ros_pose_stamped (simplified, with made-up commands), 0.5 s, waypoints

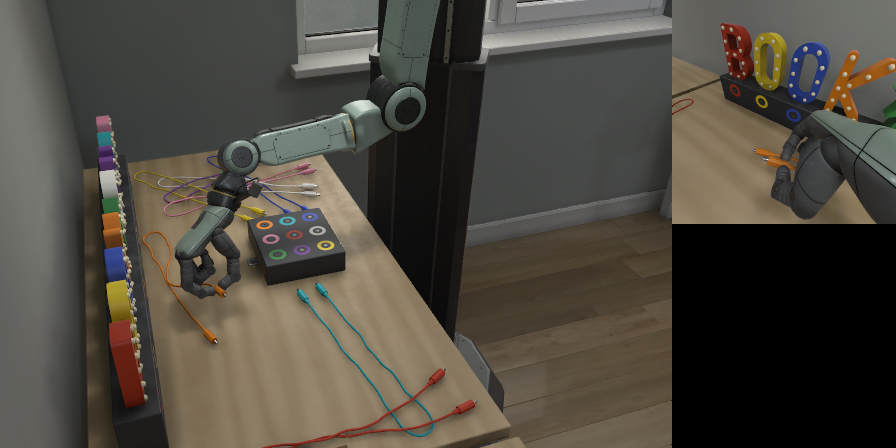R 475 -292 55, 26 35 -90, 68 -73 -9, 0, tips 23 41 128, 27 67 130, 8 55 75, -14 51 67. Base. Camera 1377 190 840, -81 -22 -53, -26 97 -1
pose: {position: {x: 0.4751, y: -0.2915, z: 0.0551}, orientation: {x: -0.911, y: -0.348, z: -0.187, w: 0.122}}
gripper: {position: 0.0003}
thumb: {thumb_x: 0.0229, thumb_y: 0.0415, thumb_z: 0.1282}
index: {index_x: 0.0267, index_y: 0.0672, index_z: 0.1302}
middle: {middle_x: 0.0080, middle_y: 0.0546, middle_z: 0.0753}
ring: {ring_x: -0.0135, ring_y: 0.0515, ring_z: 0.0670}
base: {forward: 0.0000, left: 0.0000, turn_left: 0.000}

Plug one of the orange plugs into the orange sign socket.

pose: {position: {x: 0.4684, y: -0.3088, z: 0.0569}, orientation: {x: -0.957, y: -0.171, z: -0.204, w: 0.118}}
gripper: {position: 0.0000}
thumb: {thumb_x: 0.0251, thumb_y: 0.0584, thumb_z: 0.1187}
index: {index_x: 0.0275, index_y: 0.0527, index_z: 0.1216}
middle: {middle_x: 0.0081, middle_y: 0.0546, middle_z: 0.0752}
ring: {ring_x: -0.0135, ring_y: 0.0520, ring_z: 0.0671}
